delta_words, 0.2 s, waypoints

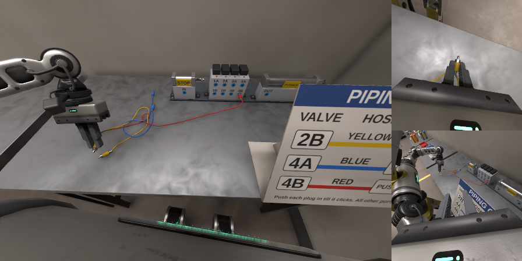R 362 0 92, -78 47 42, 47 0 88, 28. L -298 333 201, 3 88 -47, -100 0 -6, 12. Base. Head 8 53. Camera 402, 0 80 60, 100 0 0

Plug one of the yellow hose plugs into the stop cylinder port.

R right 0 L right 15 down 1 away 10 ccw 10 close 12
